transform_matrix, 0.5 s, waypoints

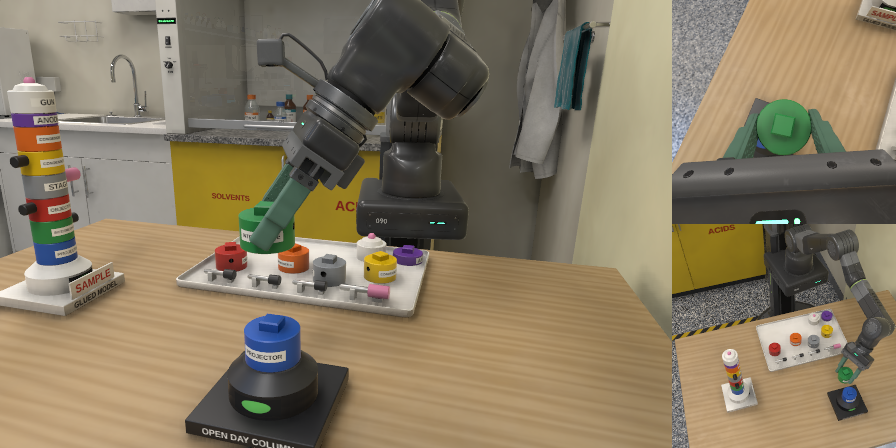R 807 -195 187, 14 -55 -82, -97 -26 1, 55. Base. Camera 1275 -80 331, -95 -8 -28, -9 100 1
matrix: 0.216 -0.966 0.141 0.807 -0.792 -0.258 -0.553 -0.195 0.571 0.007 -0.821 0.187; gripper: 0.055
base: 0.000 0.000 0.000

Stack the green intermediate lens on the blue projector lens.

matrix: 0.105 -0.992 0.068 0.844 -0.813 -0.124 -0.568 -0.184 0.572 0.005 -0.820 0.132; gripper: 0.045
